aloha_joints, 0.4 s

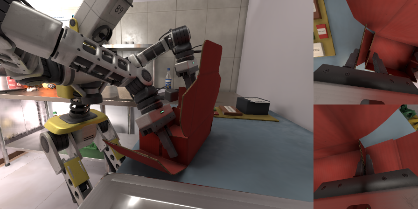R joints 111 28 -121 108 -112 58 88, 514 -95 33, 52 4 -85, 3 -100 -3, 3. L joints 127 31 -115 101 -77 81 67, 471 144 156, 25 14 -96, 7 -99 -13, 42. Torso joints 284. Base. Camera 677 -425 249, -53 81 -24, 83 55 1
[2.215, 0.534, -2.002, 1.765, -1.337, 1.422, 1.162, 0.38, 1.944, 0.491, -2.113, 1.883, -1.955, 1.006, 1.529, 0.02, 0.284, 0.000, 0.000, 0.000]

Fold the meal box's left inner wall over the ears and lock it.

[2.244, 0.622, -1.982, 1.767, -1.313, 1.444, 1.085, 0.77, 1.925, 0.478, -2.141, 1.900, -2.049, 1.013, 1.600, 0.00, 0.283, 0.000, 0.000, 0.000]
